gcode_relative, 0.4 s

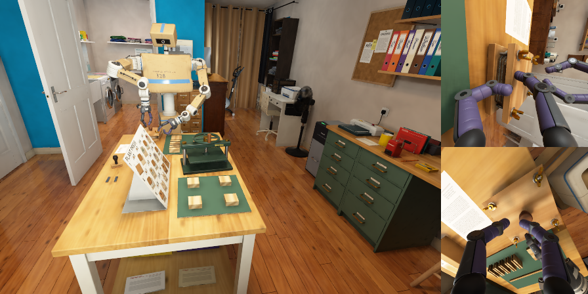R 342 -207 923, 0 0 -100, -68 74 0, 16, tips 0 -17 146, 0 16 147. L 364 -120 865, 8 -89 -44, 3 -44 90, 1, tips 0 7 148, 0 -11 108. Base. Camera 1986 -213 1464, -85 32 -41, 33 94 5

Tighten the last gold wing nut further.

T1 G91 G1 X-19.3 Y33.2 Z0.4 A0.2 B0.4 C48.2 S16.6
T2 G91 G1 X0.1 Y0.3 Z0.0 A0.0 B0.0 C0.0 S0.0
T2 M100 (thumb) 0.0 -4.6 -1.6
